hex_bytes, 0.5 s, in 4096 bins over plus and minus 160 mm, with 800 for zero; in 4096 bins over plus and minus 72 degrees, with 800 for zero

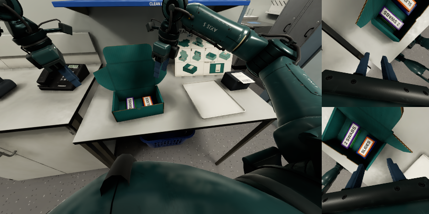R -1 222 425, -20 97 11, 48 -1 88, 57. L -310 213 339, 16 98 13, 62 0 -79, 30. Base. Head -17 46. Camera 415, 0 72 69, 100 0 0

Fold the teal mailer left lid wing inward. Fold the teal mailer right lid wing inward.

8049706D787E7EF5FE7C59B06D37CD7C2801914B9F800800800800800
